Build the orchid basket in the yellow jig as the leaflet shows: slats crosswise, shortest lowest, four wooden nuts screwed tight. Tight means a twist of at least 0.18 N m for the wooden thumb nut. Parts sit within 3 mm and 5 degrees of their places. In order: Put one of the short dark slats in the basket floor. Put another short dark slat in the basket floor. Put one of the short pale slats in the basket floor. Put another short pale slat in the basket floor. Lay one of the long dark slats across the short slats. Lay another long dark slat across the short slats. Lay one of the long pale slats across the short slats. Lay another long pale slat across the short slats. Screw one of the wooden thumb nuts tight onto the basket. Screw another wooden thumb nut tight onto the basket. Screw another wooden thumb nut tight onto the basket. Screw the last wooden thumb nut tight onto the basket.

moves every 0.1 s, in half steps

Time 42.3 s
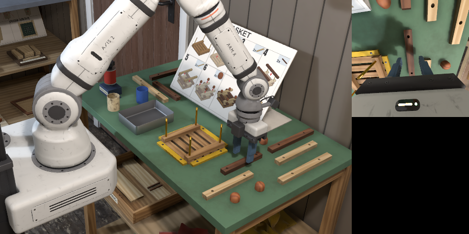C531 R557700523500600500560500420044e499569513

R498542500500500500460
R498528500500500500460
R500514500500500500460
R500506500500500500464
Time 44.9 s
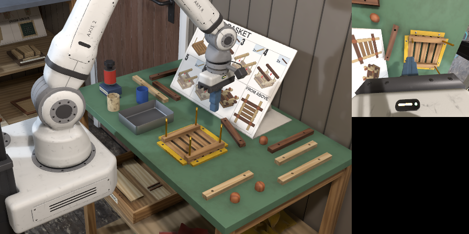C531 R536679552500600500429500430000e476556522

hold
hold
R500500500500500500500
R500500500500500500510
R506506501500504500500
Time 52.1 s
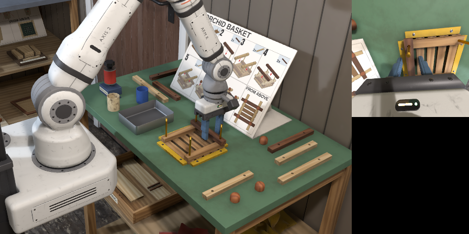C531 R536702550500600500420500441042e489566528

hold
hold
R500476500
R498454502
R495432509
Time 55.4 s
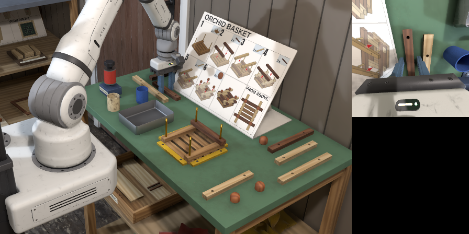C531 R499707628500600500421500439033e470581570

R500504500
hold
R500500500500500500467
hold
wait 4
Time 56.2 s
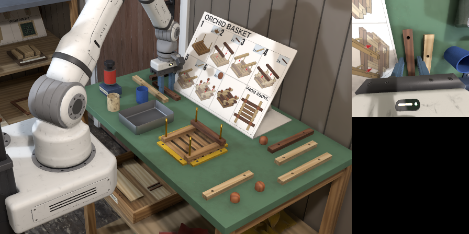C531 R499707628500600500421500439033e470581570

hold
hold
hold
hold
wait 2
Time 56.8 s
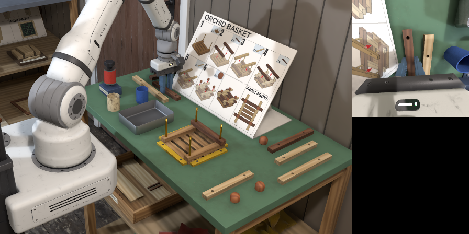C531 R499707628500600500421500439019e470581570

R499478494
R501454484
R504432455
R508426427
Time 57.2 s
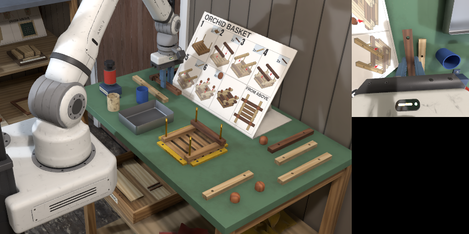C531 R500699624500600500421500439019e469575565

R511432401
R512446386498502500500
R511460379
R513468376
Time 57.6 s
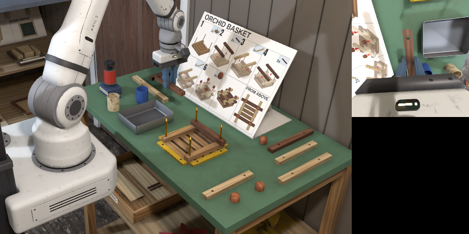C531 R503687598500600500420500440019e466562547

R513474374
R513478372
R513484370
R515488370
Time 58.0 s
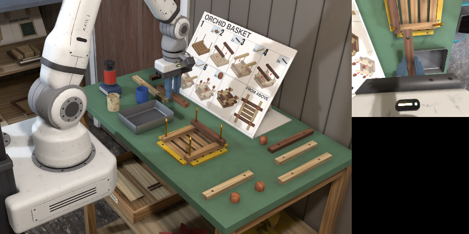C531 R505683575500600500420501440019e463554530

R515492370498502500500
R513496372
R513500380
R512504392
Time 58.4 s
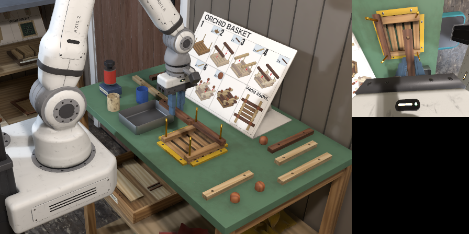C531 R509682547500600500420500441019e459550518

R509508419
R505510445
R504508474
hold
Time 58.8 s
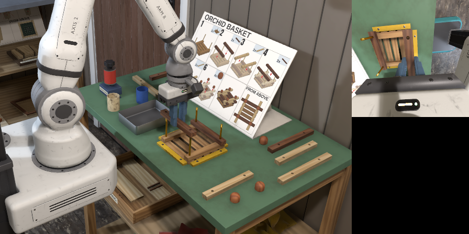C531 R510683537500600500420500441019e459549513

hold
hold
R502502498
R502504496
R502508498
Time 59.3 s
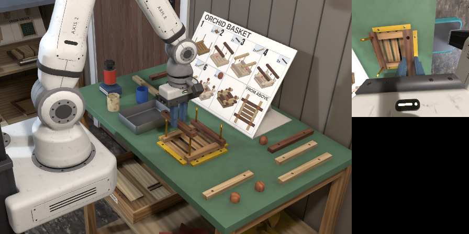C531 R510684537500600500420500441019e460550514

R500514498
R500524500
R500534500
R500540500
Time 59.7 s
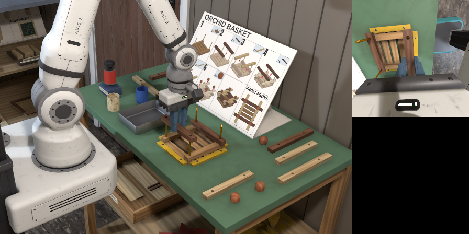C531 R510688536500600499420500441019e464551516

R500544500
R500544500502500500500
R500544500
R500536500
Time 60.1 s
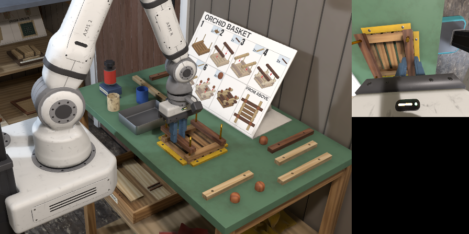C531 R510698536500600500420500441019e473555519

R500528500
R500514500
hold
hold
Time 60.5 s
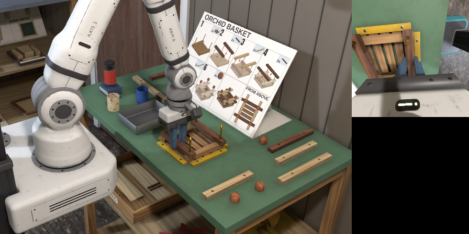C531 R510701536500600500420500441019e477557521

R500500500500500500523
hold
hold
hold
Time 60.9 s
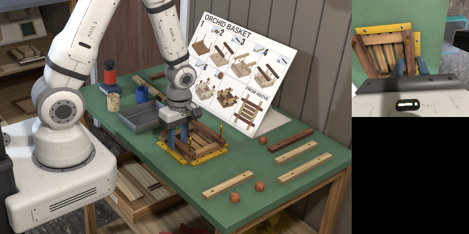C531 R510701536500600500420500441038e477557521

hold
hold
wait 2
R500478496500498500500
R501452490500494500500
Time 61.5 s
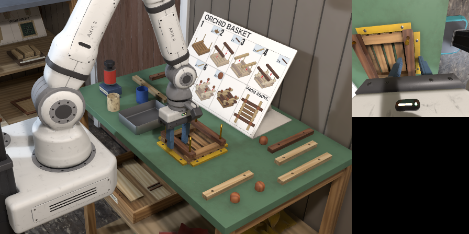C531 R510700536500600500420500440042e475556520

R505428471500478500500
R514418451500460500500
R526424429500440502500
R535438417498426502503
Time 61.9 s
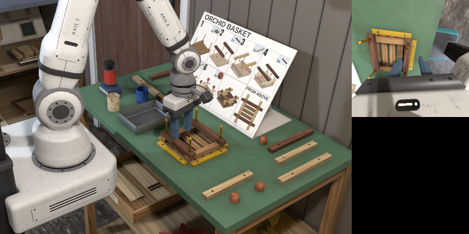C531 R513684527500600501438501421042e462550510

R544460414498420500500
R551476419500418500500
R560492426500416500500
R570506431498416500500
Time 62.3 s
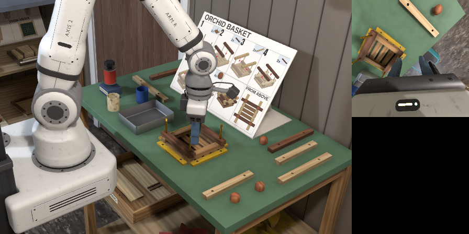C531 R522678512500600501485501401045e462550504

R577524439498418500500
R582540447498420500500
R575558459500430500500
R564570470500446498500
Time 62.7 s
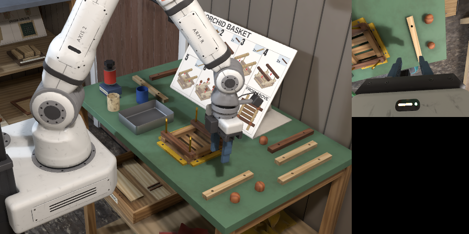C531 R539686500499600501547501411045e479556501

R541566484500468498500
R519552492498484498500
R506530499
hold
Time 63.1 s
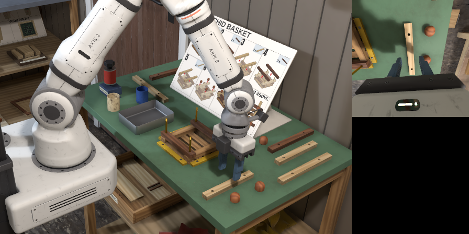C531 R545696497500600500560500420045e490562500

hold
hold
R502520500
R504540500500502500500
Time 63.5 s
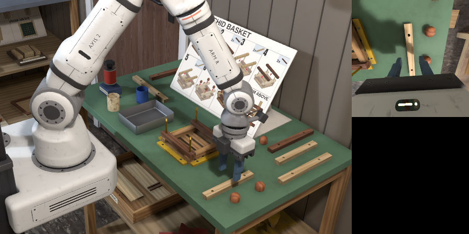C531 R545698498500600500560500420045e491563500

R502548500
R502542500500500500460
R500528500500500500460
R500514500500500500460
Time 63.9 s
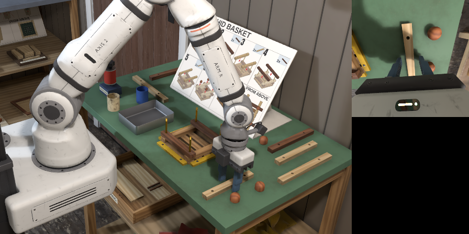C531 R545706498500600500559500419041e497568499

R500504500500500500460
hold
hold
hold
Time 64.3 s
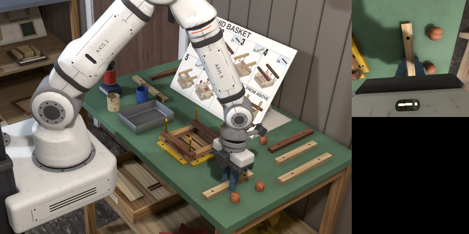C531 R545707498500600500559500419019e498568499

hold
hold
R498482502
R497462508
R490442525
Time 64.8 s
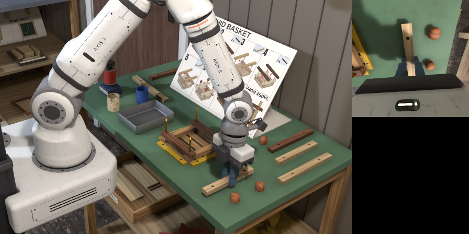C531 R545702499500600500559500419019e495566500

R482432542
R473432563
R467440579
R464452590
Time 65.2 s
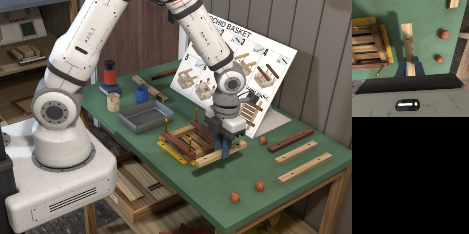C531 R539689513500600499559499419019e483558506

R462462594
R463472586
R469480575502500500500
R477490558
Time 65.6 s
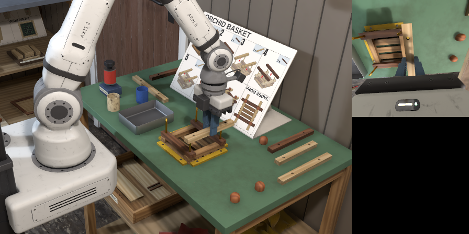C531 R532684528500600499559499419019e474554512

R483494540
R492498521
hold
hold
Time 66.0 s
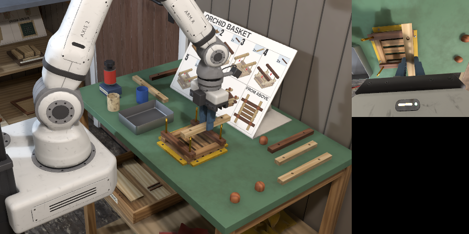C531 R530683533500600500559500419019e472554514

hold
R502502502
R502506504
R502512504
R500518502
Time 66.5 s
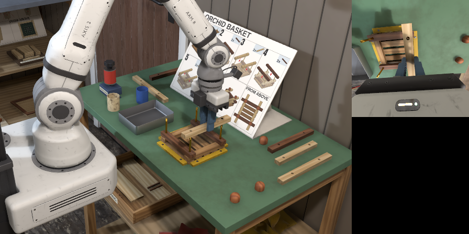C531 R531684534500600500559500419019e474554515

R500526500
R500536500
R500546500
R500546500
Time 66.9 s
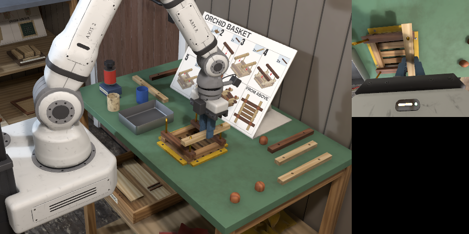C531 R531692534500600500559500419019e479557516

R500538500
R500530500
R498516500
hold
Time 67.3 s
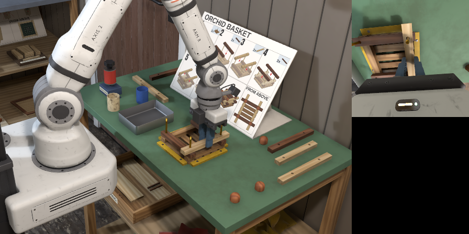C531 R531698534500600500559500419019e484560518

hold
R500500500
R500500500500500500523
hold
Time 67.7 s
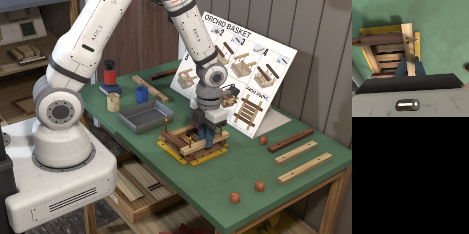C531 R530698534500600500559500419026e484560518

hold
hold
hold
hold
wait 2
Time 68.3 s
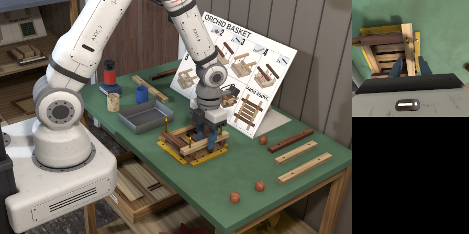C531 R530698534500600500559500419042e484560518

R500478500
R504456500
R521442492
R545444484
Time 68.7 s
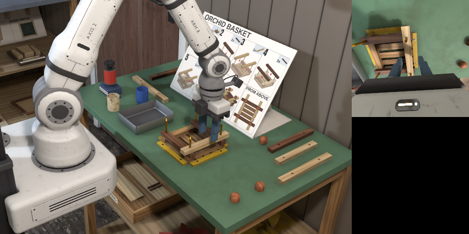C531 R533689533500600500559500419042e479557516

R580454477
R606466474500498500503
R622480477
R627490487
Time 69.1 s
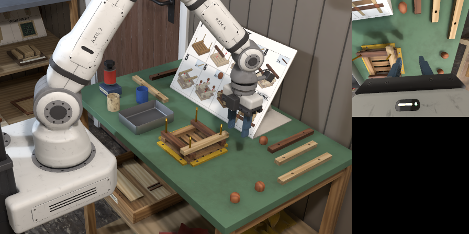C531 R556683528500600500560500420045e486560513

R626498499
R627506507
R626518519
R621526527
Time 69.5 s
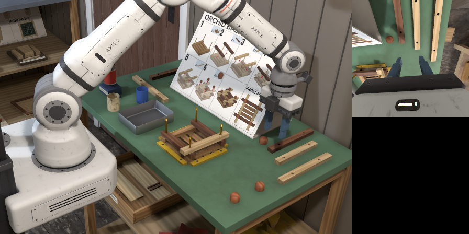C531 R579684530499600500560501420045e503573515

R609538534
R591548534
R561550527
R531544515
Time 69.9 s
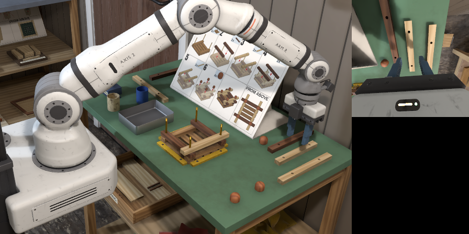C531 R598694537499600500560500420045e517591519

R511524507
R502508502
hold
hold
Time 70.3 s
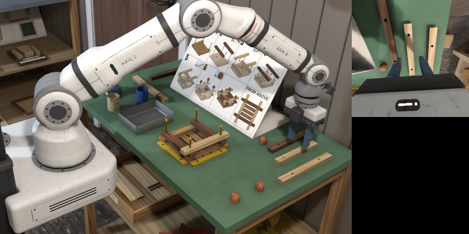C531 R599696537500600500560500420045e519594520

R500520500
R502540502
R502550502
R500542502500502500460
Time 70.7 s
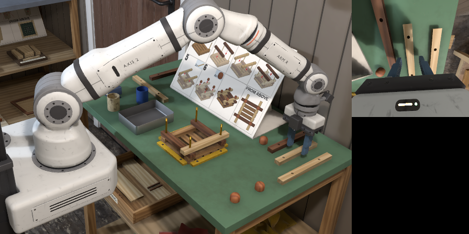C531 R599704538500600500560500420045e521597520

R498528500500502500460
R500514500500500500460
R500506498500500500464
hold
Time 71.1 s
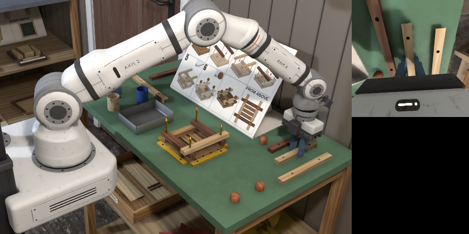C531 R599707538500600500559500420019e522599520

R500500500
hold
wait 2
R494476499
R486452499
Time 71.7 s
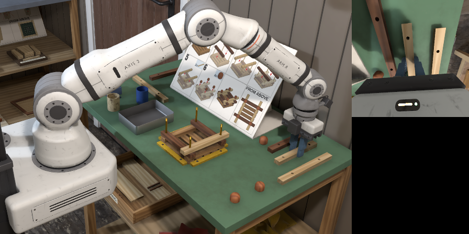C531 R599706538500600500559500420019e521598520

R462426497
R433418496
R407422496
R390436500
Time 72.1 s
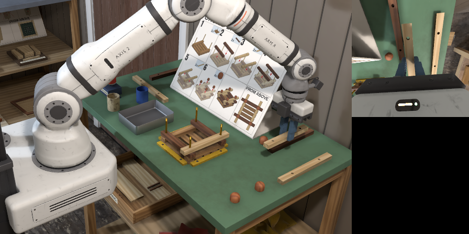C531 R587690537501600500559500420019e510581519

R382450507
R377460513
R373470517
R372476524
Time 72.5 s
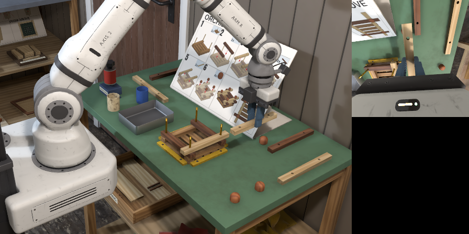C531 R562682539501600500559500419019e491565518

R374484531
R375488537
R378494545
R380500549
